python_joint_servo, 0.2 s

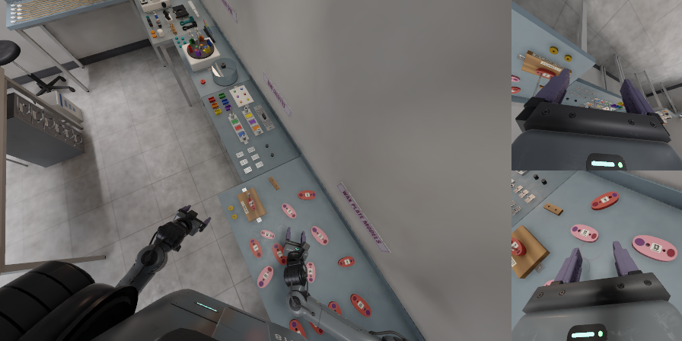R joints 3 34 -89 89 61 -31 -138, 303 -152 90, 79 5 -61, 6 -100 -1, 58. L joints -52 14 0 128 0 -50 1, 230 291 183, 44 5 -90, 19 97 14, 94. Torso joints 657. Base. Camera 213 18 984, 34 11 -93, 32 -95 0
right.servo_j([0.053, 0.589, -1.560, 1.560, 1.063, -0.540, -2.414])
right.gripper.move(0.058)
left.servo_j([-0.905, 0.246, 0.003, 2.231, -0.009, -0.876, 0.013])
left.gripper.move(0.094)
torso.move(0.657)
base.move(0.000, 0.000, 0.000)

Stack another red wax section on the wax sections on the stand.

right.servo_j([-0.019, 0.609, -1.481, 1.551, 1.185, -0.600, -2.353])
left.servo_j([-0.905, 0.246, 0.002, 2.231, -0.006, -0.876, 0.011])
